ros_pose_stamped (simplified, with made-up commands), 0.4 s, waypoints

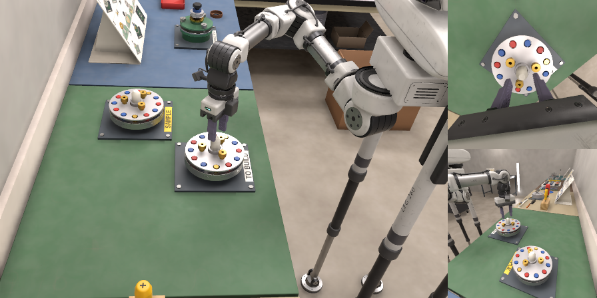R 633 -22 993, 0 0 -100, -59 -81 0, 44. Base. Camera 743 895 1729, -11 -75 -65, -99 7 8
pose: {position: {x: 0.6325, y: -0.0225, z: 0.9935}, orientation: {x: 0.951, y: -0.309, z: 0.001, w: 0.001}}
gripper: {position: 0.0436}
base: {forward: 0.0000, left: 0.0000, turn_left: 0.000}

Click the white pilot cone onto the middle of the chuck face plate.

pose: {position: {x: 0.6056, y: -0.0031, z: 1.0613}, orientation: {x: 0.951, y: -0.308, z: -0.001, w: -0.001}}
gripper: {position: 0.0836}
base: {forward: 0.0001, left: 0.0000, turn_left: 0.000}
